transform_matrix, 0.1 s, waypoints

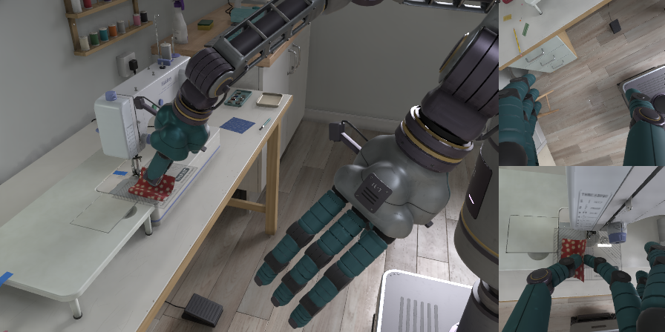R 925 223 871, 50 -10 -86, -1 -99 12, 0, tips 0 -14 233, 37 145 221, 0 13 236, -37 144 221. L 446 505 987, 38 0 -92, -43 -88 -18, 202, tips 0 120 232, 37 -117 235, 0 -116 235, -37 -117 234. Camera 408 1013 1472, 28 -80 -53, -95 -33 0
right matrix: 0.866 -0.008 0.501 0.925 0.051 -0.993 -0.104 0.223 0.498 0.116 -0.859 0.871; gripper: 0.000; thumb: 0.000 -0.014 0.233; index: 0.037 0.145 0.221; middle: 0.000 0.013 0.236; ring: -0.037 0.144 0.221
left matrix: 0.816 -0.432 0.385 0.446 -0.467 -0.884 -0.003 0.505 0.342 -0.177 -0.923 0.987; gripper: 0.202; thumb: 0.000 0.120 0.232; index: 0.037 -0.117 0.235; middle: 0.000 -0.116 0.235; ring: -0.037 -0.117 0.234

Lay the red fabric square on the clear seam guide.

right matrix: 0.869 -0.009 0.495 0.925 0.049 -0.993 -0.104 0.198 0.493 0.115 -0.863 0.862; thumb: 0.000 -0.009 0.231; index: 0.037 0.144 0.222; middle: 0.000 0.001 0.232
left matrix: 0.816 -0.431 0.385 0.446 -0.467 -0.884 -0.002 0.505 0.341 -0.178 -0.923 0.987
